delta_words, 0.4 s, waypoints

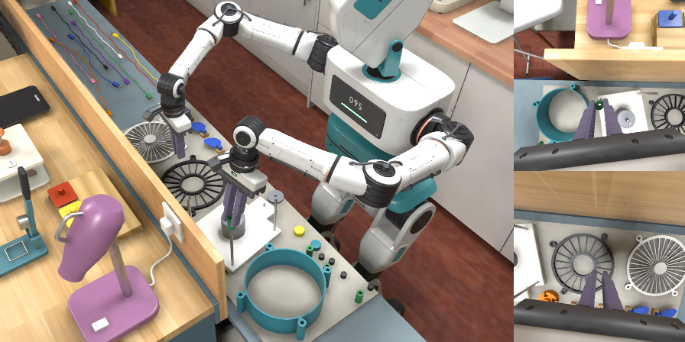R -235 1155 1185, 0 100 0, -54 0 84, 14. L -57 1039 827, -18 97 -18, -71 0 70, 18. Base. Camera 1272, 0 72 69, 100 -1 0

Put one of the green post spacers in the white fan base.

L left 1 down 118 near 1 tipaway 0 close 8 B500500500
